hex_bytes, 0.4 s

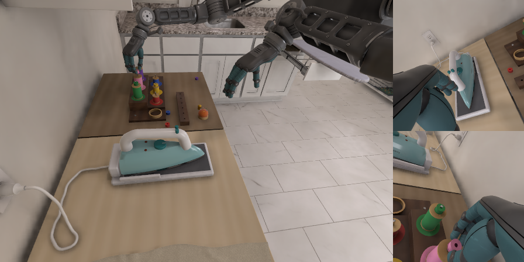R -252 418 853, -1 100 -3, -51 -3 -86, 15, tips 15 31 125, 24 62 125, 7 61 125, -10 41 64. L 165 313 554, 0 100 0, 91 0 41, 96, tips 15 12 123, 21 -106 124, 4 -106 125, -13 -107 122. Base. Camera 567, 4 68 73, 100 -6 0

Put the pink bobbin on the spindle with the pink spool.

801806830800800800FFF8138F47997E87867D77EE78E7C38008007E5800800800800800800000800800800800800800800800800800800800800800800
